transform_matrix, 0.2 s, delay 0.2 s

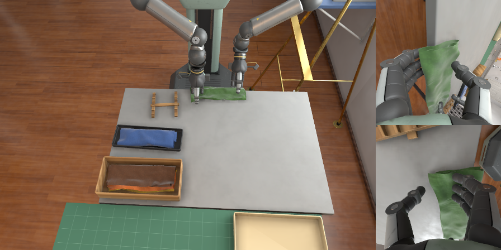R 602 -22 804, 16 0 -99, -99 0 -16, 52, tips 0 -36 145, 23 34 147, 0 34 146, -23 34 146. L 544 179 787, 71 -3 -70, 70 -2 71, 53, tips 0 35 145, 23 -35 147, 0 -35 147, -23 -35 147. Base. Camera 1456 16 1870, -54 -6 -84, -5 100 -4
right matrix: -0.003 -0.987 0.161 0.602 -1.000 0.003 -0.004 -0.022 0.004 -0.161 -0.987 0.804; gripper: 0.052; thumb: 0.000 -0.036 0.145; index: 0.023 0.034 0.147; middle: 0.000 0.034 0.146; ring: -0.023 0.034 0.146
left matrix: 0.030 0.705 0.709 0.544 1.000 -0.016 -0.027 0.179 -0.008 0.709 -0.705 0.787; gripper: 0.053; thumb: 0.000 0.035 0.145; index: 0.023 -0.035 0.147; middle: 0.000 -0.035 0.147; ring: -0.023 -0.035 0.147
base: 0.000 0.000 0.000

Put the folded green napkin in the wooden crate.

right matrix: -0.003 -0.987 0.163 0.602 -1.000 0.002 -0.004 -0.022 0.004 -0.163 -0.987 0.803; gripper: 0.053; index: 0.023 0.036 0.148; middle: 0.000 0.035 0.147; ring: -0.023 0.034 0.147
left matrix: 0.031 0.721 0.692 0.538 0.999 -0.015 -0.029 0.178 -0.011 0.692 -0.721 0.794; gripper: 0.036; thumb: 0.000 0.027 0.145; index: 0.023 -0.027 0.147; middle: 0.000 -0.026 0.147; ring: -0.023 -0.027 0.147
